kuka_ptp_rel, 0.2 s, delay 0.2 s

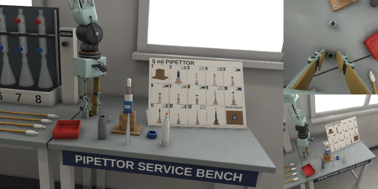R joints -51 54 108 0 18 -99, 496 579 25, 0 0 -100, -50 -86 0, 43. Torso joints 145. Base. Camera 834 -448 430, -10 95 -29, 99 12 5

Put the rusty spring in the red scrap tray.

PTP_REL {A1 2.05, A2 -1.97, A3 -0.38, A4 0.03, A5 2.35, A6 -2.08}
